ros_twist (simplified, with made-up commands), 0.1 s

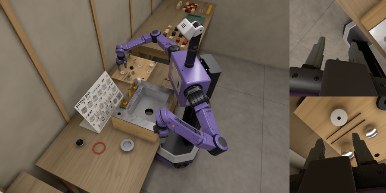R 473 -485 129, -1 0 -100, -90 -44 0, 59. L 340 399 327, 0 0 -100, 0 -100 0, 51. Base. Camera 540 917 1323, -13 -64 -76, -98 20 0

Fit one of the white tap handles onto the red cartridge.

right_twist: {linear: {x: 0.006, y: -0.040, z: -0.117}, angular: {x: 0.02, y: 0.07, z: 0.61}}
right_gripper: {position: 0.059}
left_twist: {linear: {x: 0.000, y: 0.000, z: 0.000}, angular: {x: 0.00, y: 0.00, z: 0.00}}
left_gripper: {position: 0.051}
cmd_vel: {linear: {x: 0.000, y: 0.000}, angular: {z: 0.00}}
